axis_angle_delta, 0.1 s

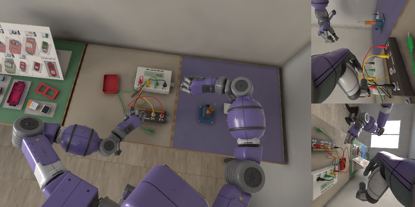R 645 64 286, 46 67 -59, -78 61 8, 10, tips 18 29 106, 17 65 108, 6 43 74, -10 40 66. L 458 229 119, 72 41 -56, -63 72 -29, 10, tips 18 -29 106, 18 -65 108, 7 -43 74, -10 -40 66. Base. Camera 247 15 1068, 29 15 -94, 46 -89 1

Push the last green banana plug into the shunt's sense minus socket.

right position: 0.0 0.0 0.0; thumb: 0.0 0.0 0.0; index: 0.0 0.0 0.0; middle: 0.0 0.0 -0.1; ring: 0.0 0.1 -0.1
left position: -0.3 -0.6 -0.5; rotation: -0.90 0.19 0.38 9.1; thumb: 0.0 0.1 0.0; index: 0.0 0.0 0.0; middle: 0.0 0.0 0.0; ring: 0.0 0.0 0.0
base: 0.0 0.0 0.0
